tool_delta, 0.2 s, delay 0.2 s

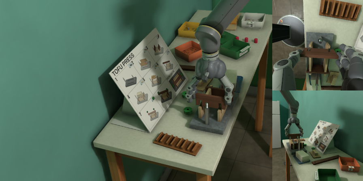R 189 885 1228, 1 100 -2, -90 2 43, 114, tips 0 -63 180, 30 79 178, 0 73 179, -30 78 178. Base. Camera 1015, -7 55 83, 99 12 0

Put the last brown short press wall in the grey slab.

R500501510500500500486t500510501i500500500m500487502r500500500 B500500500
